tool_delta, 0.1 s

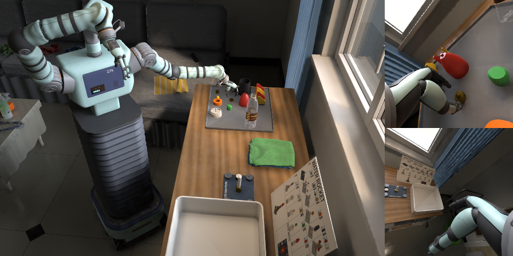R -272 599 1069, 0 100 0, 54 0 -84, 81, tips 13 -10 103, 18 89 104, 3 90 105. L 228 1196 1780, 0 100 0, -100 0 -6, 24, tips 13 -14 104, 13 -65 105, 5 -37 63. Base. Camera 1242, -1 63 77, 100 2 0

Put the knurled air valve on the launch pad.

R500500500 L500499511500500500501t500500501m500500500 B500500500
